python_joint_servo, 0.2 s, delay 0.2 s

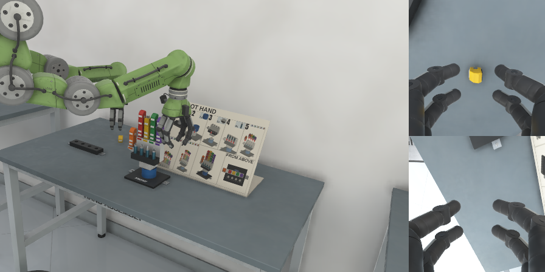R joints 11 -9 73 48 120 148 105, 512 -283 990, 0 0 -100, 100 6 0, 38, tips 19 -27 146, 18 27 147, -18 27 147, -18 -27 147. L joints 11 16 40 33 34 -108 -97, 583 300 844, 0 0 -100, 51 86 0, 41, tips 18 29 146, 18 -29 146, -18 -29 147, -18 29 146. Torso joints 777. Base. Camera -135 -1208 1442, 60 72 -35, 79 -61 9
right.servo_j([0.201, -0.149, 1.275, 0.846, 2.095, 2.586, 1.835])
right.gripper.move(0.038)
right.move_thumb(0.019, -0.027, 0.146)
right.move_index(0.018, 0.027, 0.147)
right.move_middle(-0.018, 0.027, 0.147)
right.move_ring(-0.018, -0.027, 0.147)
left.servo_j([0.200, 0.281, 0.698, 0.576, 0.600, -1.888, -1.699])
left.gripper.move(0.041)
left.move_thumb(0.018, 0.029, 0.146)
left.move_index(0.018, -0.029, 0.146)
left.move_middle(-0.018, -0.029, 0.147)
left.move_ring(-0.018, 0.029, 0.146)
torso.move(0.777)
base.move(0.000, 0.000, 0.000)

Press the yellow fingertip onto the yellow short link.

right.move_middle(-0.018, 0.026, 0.146)
right.move_ring(-0.018, -0.026, 0.146)
left.servo_j([0.201, 0.307, 0.626, 0.565, 0.563, -1.801, -1.741])
left.move_middle(-0.018, -0.028, 0.146)
